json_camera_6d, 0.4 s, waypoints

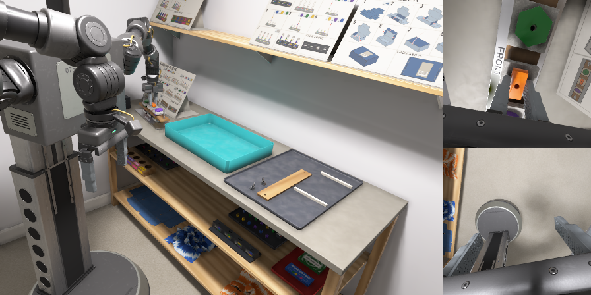R -257 56 705, -8 89 44, -26 41 -88, 110. L -412 -267 1878, -8 89 44, 82 -19 54, 21. Base. Camera 733, 9 -89 -44
{"right": {"position": [-0.257, 0.056, 0.705], "rotation": [0.962, 0.189, -0.197, -0.259, 0.409, -0.875], "gripper": 0.110}, "left": {"position": [-0.412, -0.267, 1.878], "rotation": [-0.568, -0.407, 0.715, 0.819, -0.194, 0.540], "gripper": 0.021}, "base": [0.000, 0.000, 0.000]}

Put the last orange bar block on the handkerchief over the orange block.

{"right": {"position": [-0.256, 0.056, 0.705], "rotation": [0.962, 0.189, -0.197, -0.260, 0.408, -0.875], "gripper": 0.110}, "left": {"position": [-0.412, -0.262, 1.881], "rotation": [-0.568, -0.410, 0.713, 0.819, -0.193, 0.541], "gripper": 0.013}, "base": [0.000, 0.000, 0.000]}
